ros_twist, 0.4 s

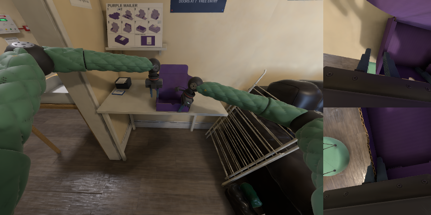R 740 -93 19, 0 34 -94, 100 1 0, 3. L 809 88 87, 0 0 -100, 1 -100 0, 30. Base. Camera 148 4 501, 78 4 -62, 5 -100 0

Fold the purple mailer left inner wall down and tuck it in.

right_twist: {linear: {x: -0.002, y: -0.001, z: 0.001}, angular: {x: 0.00, y: 0.00, z: 0.00}}
right_gripper: {position: 0.000}
left_twist: {linear: {x: -0.002, y: -0.001, z: -0.042}, angular: {x: 0.00, y: 0.00, z: 0.00}}
left_gripper: {position: 0.030}
cmd_vel: {linear: {x: 0.000, y: 0.000}, angular: {z: 0.000}}
